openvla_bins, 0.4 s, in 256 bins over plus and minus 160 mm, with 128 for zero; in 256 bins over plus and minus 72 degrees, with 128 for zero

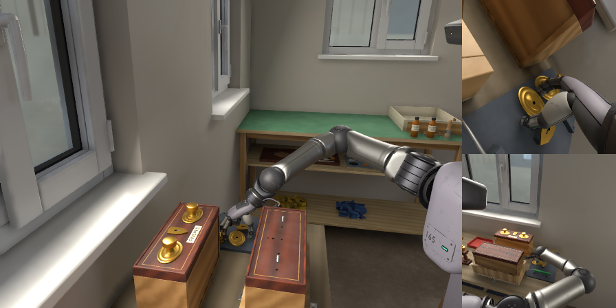R 20 243 1034, 0 94 34, -100 1 -4, 56, tips 13 5 105, 20 74 105, 6 73 105, -8 34 55. Base. Camera 603, 0 -94 -34

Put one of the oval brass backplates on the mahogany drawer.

134 128 127 128 128 128 177 128 128 128 128 128 128 128 128 128 128 128 128 128 128 128
